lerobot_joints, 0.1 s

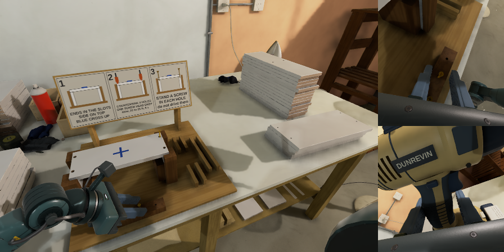R joints -38 65 86 92 42 -52 -124, 295 -815 419, 63 -76 -13, -65 -43 -62, 50. L joints 44 36 -63 114 -116 56 -11, 415 -11 59, 18 -68 -71, -97 -25 0, 31. Torso joints 388. Base. Head -22 36. Camera 111 -34 512, 76 -30 -58, -37 -93 0
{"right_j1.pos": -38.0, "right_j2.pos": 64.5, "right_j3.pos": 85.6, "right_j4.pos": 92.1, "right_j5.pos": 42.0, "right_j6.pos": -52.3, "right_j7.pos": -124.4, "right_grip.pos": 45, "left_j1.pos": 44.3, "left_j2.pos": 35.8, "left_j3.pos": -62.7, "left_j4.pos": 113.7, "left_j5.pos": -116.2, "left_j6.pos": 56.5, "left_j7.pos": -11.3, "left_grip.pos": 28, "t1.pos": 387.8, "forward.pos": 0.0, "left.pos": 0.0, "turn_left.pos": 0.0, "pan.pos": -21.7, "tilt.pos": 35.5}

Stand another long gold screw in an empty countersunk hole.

{"right_j1.pos": -38.2, "right_j2.pos": 64.6, "right_j3.pos": 86.1, "right_j4.pos": 92.6, "right_j5.pos": 41.8, "right_j6.pos": -52.7, "right_j7.pos": -124.8, "right_grip.pos": 36, "left_j1.pos": 44.4, "left_j2.pos": 35.8, "left_j3.pos": -62.7, "left_j4.pos": 114.1, "left_j5.pos": -117.1, "left_j6.pos": 56.9, "left_j7.pos": -10.3, "left_grip.pos": 0, "t1.pos": 388.3, "forward.pos": -0.1, "left.pos": -0.2, "turn_left.pos": 0.0, "pan.pos": -21.7, "tilt.pos": 35.6}
